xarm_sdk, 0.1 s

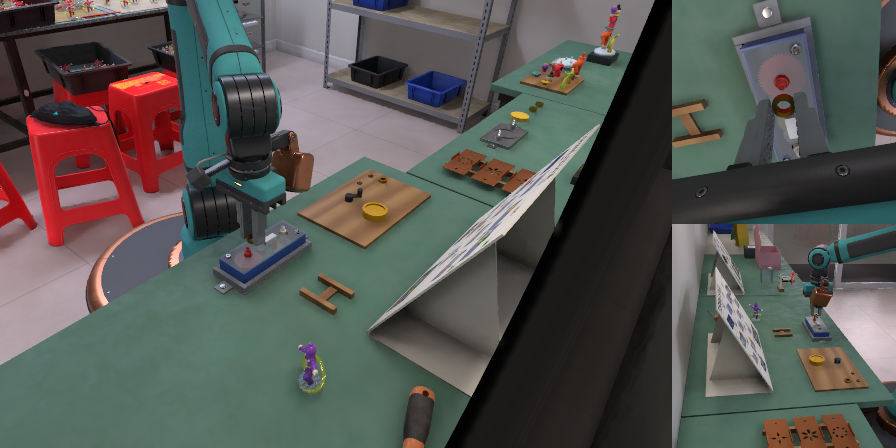R 344 -319 76, 0 0 -100, -95 32 0, 20. Camera 668 -917 570, -24 79 -57, 94 33 6
arm.set_servo_cartesian([344.1, -318.9, 76.0, -179.8, 0.2, -108.8])
arm.set_gripper_position(151)

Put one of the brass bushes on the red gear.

arm.set_servo_cartesian([343.5, -319.0, 72.9, -179.8, 0.1, -108.8])
arm.set_gripper_position(2)
